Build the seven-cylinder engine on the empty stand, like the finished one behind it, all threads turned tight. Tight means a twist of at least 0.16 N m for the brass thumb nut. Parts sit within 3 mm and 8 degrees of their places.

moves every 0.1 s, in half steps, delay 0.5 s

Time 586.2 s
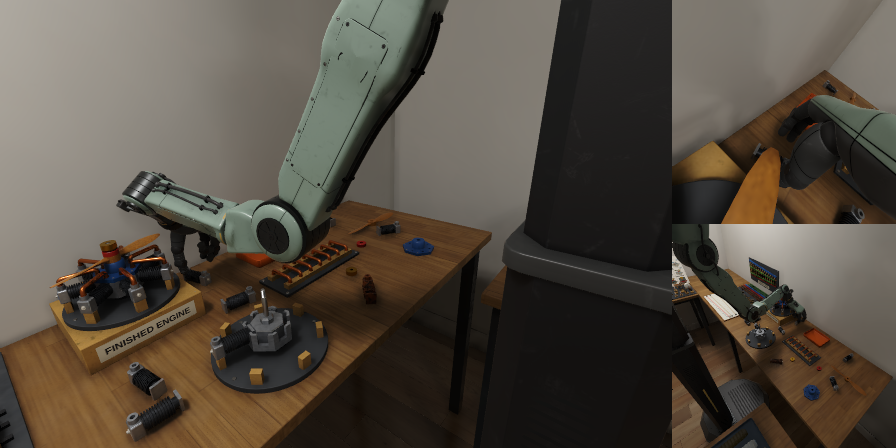C522 R405604452485599506542501591057t519518649i531594650m508595650r487548580e481552379

R500506498500502500500t500505500i500497500m500497500
R502514496t500506500i500495500m500495500
R502520496t500506500i500495500m500495500
R500524498t500504500i500495500m500495500
R500522500t500504500i500495500m500495500
R500520500i500495500m500495500
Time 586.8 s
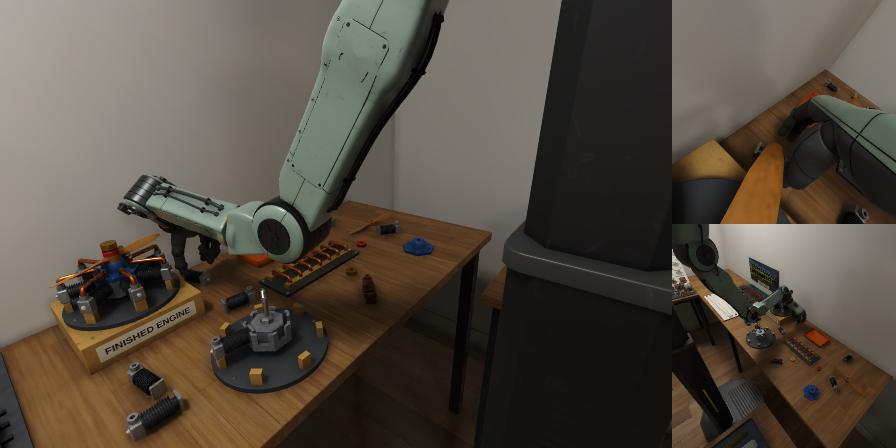C522 R405605452484599507542500591057t519518649i531594650m508595650r487548580e481552379

R500514500t500504500i500495500m500495500
R500508500t500504500i500495500m500495500
Rt500504500i500495500m500495500
Rt500504500i500495500m500495500
R500500500t500504500i500495500m500495500
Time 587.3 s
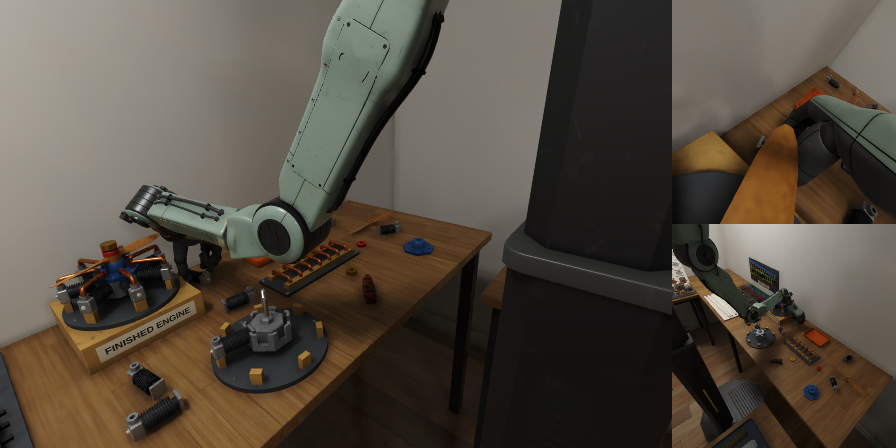C522 R405610451484599507543500590042t520526649i531587650m508587650r487548580e481552378

Rt500504500i500495500m500495500
Rt500501500i500499500m500499500
Rt500510498i499496499m500496498r500501499
Rt501520494i499492497m499492496r500500496
Rt502526491i498488496m499488495
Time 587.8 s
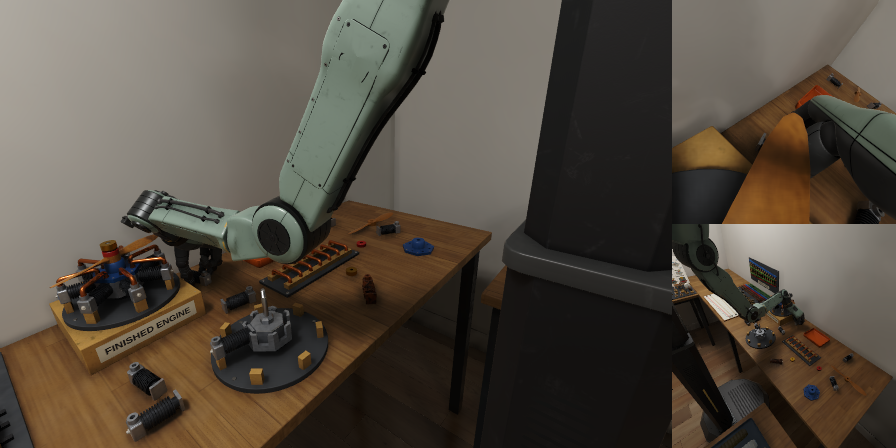C522 R405612451484599507543500590029t520531649i531579650m508579650r487548580e481552378

Rt502525492r500500496
R502492500t502525492i498487496m499487495r500500497
R502478500r500500497
R506450496502492500500r500501497
R512426489502482500500r500501497
R523428481500470500500
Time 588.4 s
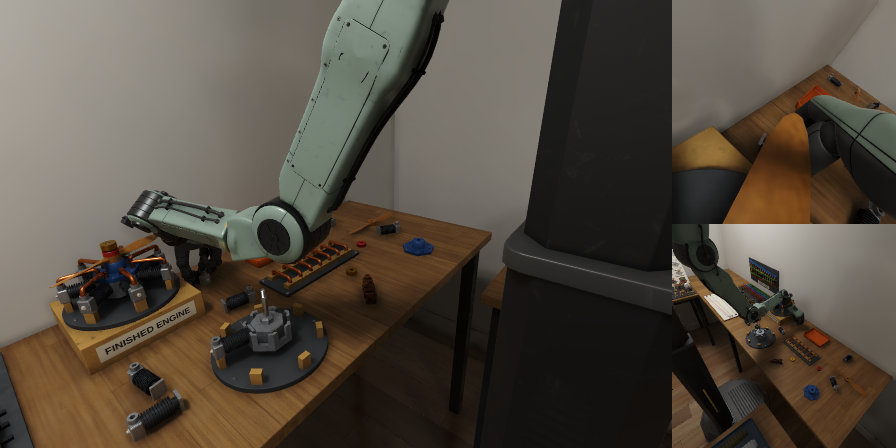C522 R405612451484599507543500590023t520534648i531576650m508577650r487548576e481552378

R531442473498460500500r500501497
R537456468500452500500
R542474464500442500500
R548490458500434500500r500501498
R550496456500432500500
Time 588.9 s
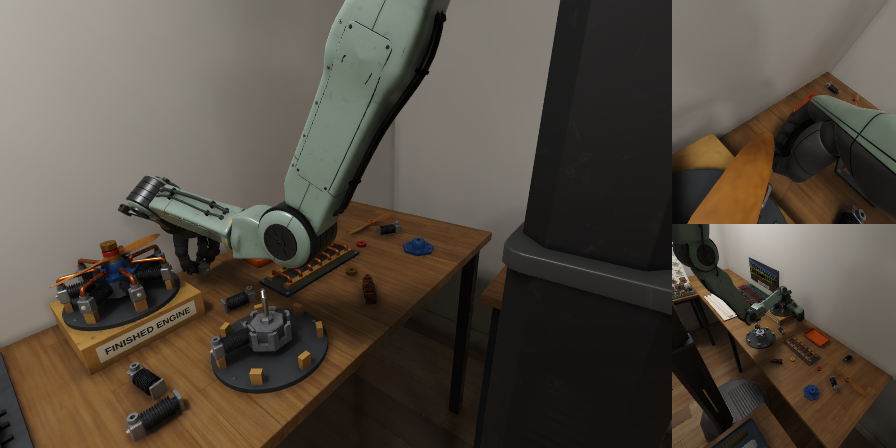C522 R406602450484598507537500593023t520534648i530576650m508576650r486549572e485554377

R548498458500434500500
R544500460500438500500
R544502460498438500500
R544502460498438500500
R542500460498440500500
